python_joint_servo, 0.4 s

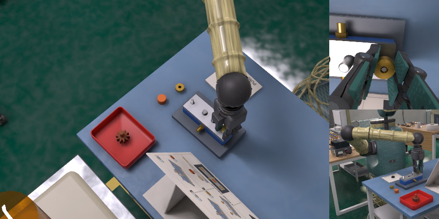R joints 121 20 74 101 -62 -81 64, 667 79 84, 0 0 -100, -18 98 0, 23. Torso joints 433. Camera 999 560 1360, -13 -43 -89, -93 38 -4
arm.servo_j([2.103, 0.356, 1.285, 1.760, -1.089, -1.409, 1.114])
arm.gripper.move(0.023)
torso.move(0.433)

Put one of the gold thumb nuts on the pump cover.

arm.servo_j([2.207, 0.318, 1.154, 1.760, -0.993, -1.312, 1.948])
arm.gripper.move(0.016)
